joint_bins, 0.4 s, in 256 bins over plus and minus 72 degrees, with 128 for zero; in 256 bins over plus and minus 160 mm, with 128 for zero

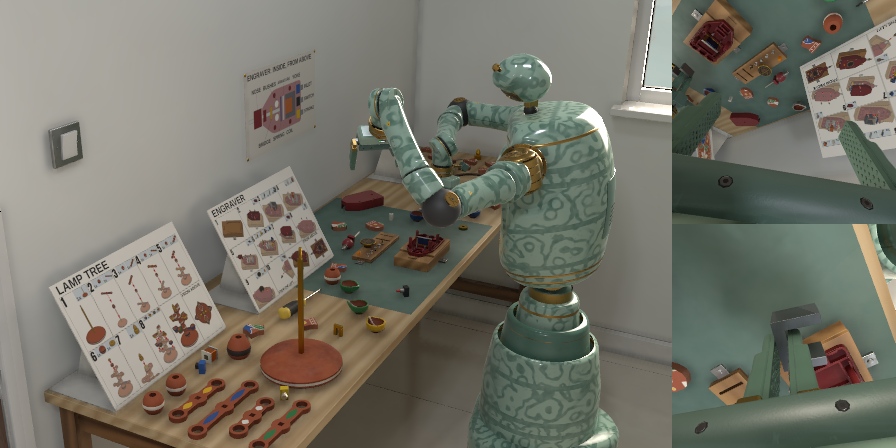R joints 99 33 -99 130 112 -100 65, 364 -100 100, 0 1 -100, -89 46 0, 10. L joints 87 66 -31 107 159 -135 37, 456 319 375, 24 -43 -87, 87 49 -1, 110. Torso joints 246. Base. Camera -139 2398 1079, 30 -88 -38, -95 -32 1

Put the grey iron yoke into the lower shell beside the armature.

141 117 124 122 136 136 180 16 128 128 128 128 128 128 128 255 128 128 128 128
